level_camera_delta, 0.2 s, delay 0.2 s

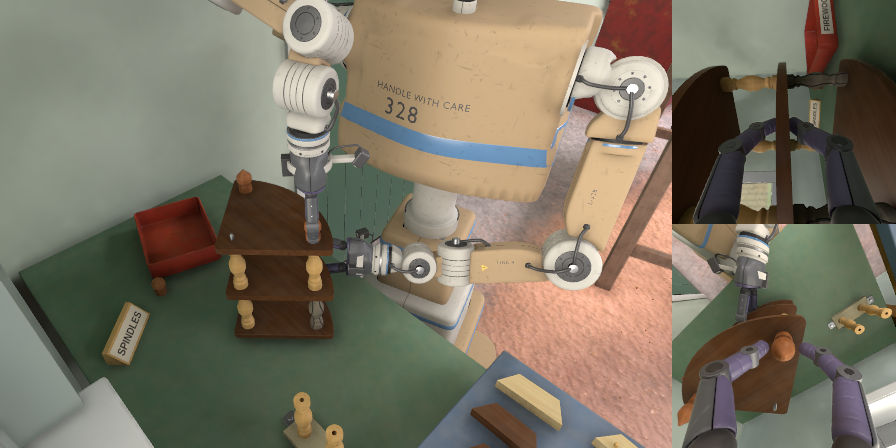R -38 512 585, 0 100 0, 7 0 -100, 35, tips 0 -26 146, 0 25 147. L -75 665 676, -100 -1 10, -1 100 -1, 6, tips 0 11 145, 0 -11 146. Base. Camera 802, 0 66 75, 100 0 0

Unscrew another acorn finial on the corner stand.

R501499501500502500491t500505500i500495500 L500500500500500500494t500479489i500533480 B500500500
